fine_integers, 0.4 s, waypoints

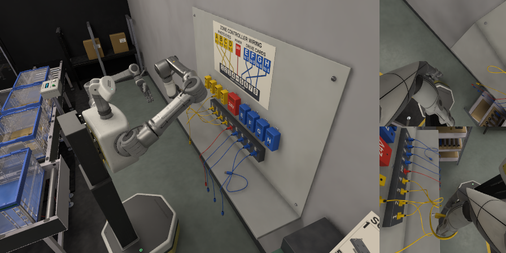R 539 55 1103, 62 27 -74, -47 -62 -63, 0, tips 18 41 121, 19 63 123, 7 49 68, -11 46 60. L 463 408 990, -24 -89 -38, -37 -28 89, 104, tips 9 10 133, 25 -112 135, 6 -113 135, -11 -113 131. Base. Camera -129 -1095 1856, 42 68 -60, 81 -58 -10
53945,5486,110337,-23393,9478,-6889,0,1817,4073,12089,1927,6328,12339,682,4872,6769,-1068,4613,6035,46290,40798,99008,18868,-5328,234,10370,876,995,13308,2486,-11242,13486,647,-11264,13529,-1136,-11322,13130,0,0,0

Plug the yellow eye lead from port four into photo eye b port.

63875,5259,109019,-25461,6312,-8257,55,2011,6160,11220,2297,4164,11076,685,4791,6833,-1064,4534,6095,46321,40798,99007,18871,-5323,236,10370,877,991,13309,2491,-11246,13485,651,-11255,13531,-1137,-11323,13129,1,-1,1
